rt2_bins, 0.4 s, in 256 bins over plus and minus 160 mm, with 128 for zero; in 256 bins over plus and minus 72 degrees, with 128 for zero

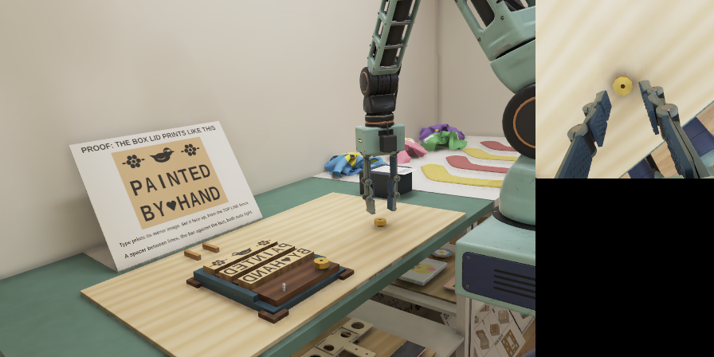R 406 -156 68, 0 0 -100, -54 -84 0, 41. Base. Camera -134 728 379, 70 -68 -22, -71 -70 -8

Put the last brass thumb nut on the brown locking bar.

0 130 127 116 128 128 124 180 128 128 128
